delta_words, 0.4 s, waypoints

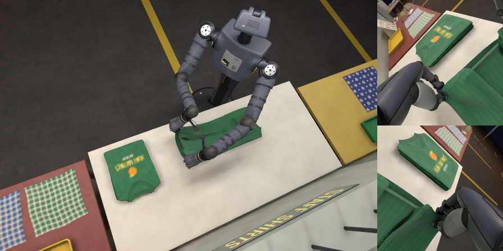R 76 1436 501, 3 100 2, -90 4 -43, 1, tips 15 30 124, 21 46 124, 3 47 125, -13 47 122, -28 49 109. L 161 1437 310, 4 100 1, 97 -4 23, 0, tips 14 -35 124, 21 -49 125, 8 -49 125, -13 -47 122, -27 -49 109. Base. Camera 1584, 10 93 35, 99 -11 0

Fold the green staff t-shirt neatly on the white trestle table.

R up 35 tipaway 0 close 1t504534486i498483491m502491495r500500500l500500500 L up 35t505467484i497520489m497509494l500500500 B500500500
